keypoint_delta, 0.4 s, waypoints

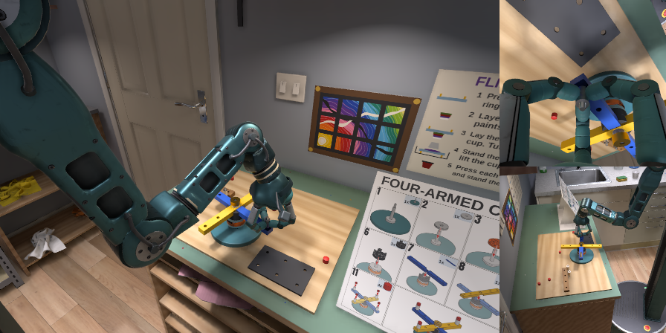R 37 461 500, -7 100 7, -95 -9 29, 10, tips 0 -13 134, 11 6 135, -12 7 135. Base. Camera 547, -1 50 87, 100 1 0

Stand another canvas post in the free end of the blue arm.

R497498503493498497512501491t500517487i477487478m524486477 B500500500
